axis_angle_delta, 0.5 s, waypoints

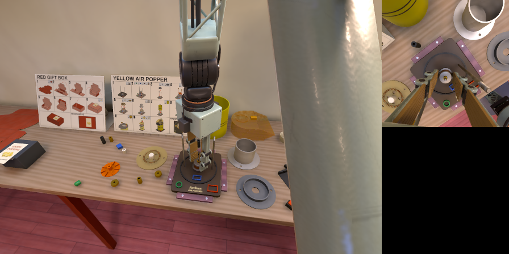R 618 155 57, 0 0 -100, -71 -71 0, 45. Base. Camera 201 107 545, 77 13 -62, 14 -99 -3

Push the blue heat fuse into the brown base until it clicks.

position: 0.0 0.0 19.6
